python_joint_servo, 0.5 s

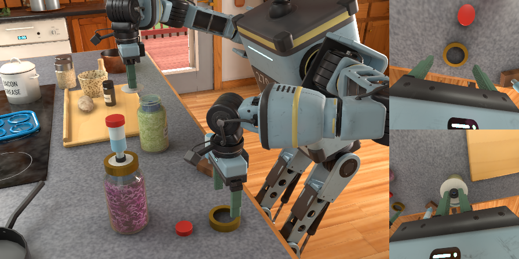R joints 131 4 -92 59 -73 100 -124, 556 -11 226, -1 -1 -100, 1 -100 1, 21. L joints 138 75 -117 114 95 -85 37, 421 404 73, 0 0 -100, -1 -100 0, 94. Torso joints 445. Base. Camera 668 1030 592, -24 -86 -46, -96 29 -3
right.servo_j([2.294, 0.068, -1.610, 1.037, -1.271, 1.738, -2.163])
right.gripper.move(0.021)
left.servo_j([2.404, 1.306, -2.048, 1.989, 1.657, -1.484, 0.646])
left.gripper.move(0.094)
torso.move(0.445)
base.move(0.000, 0.000, 0.000)

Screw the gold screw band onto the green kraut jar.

right.servo_j([2.294, 0.121, -1.605, 1.197, -1.271, 1.705, -2.060])
right.gripper.move(0.000)
left.servo_j([2.346, 1.296, -2.062, 1.988, 1.618, -1.424, 0.656])
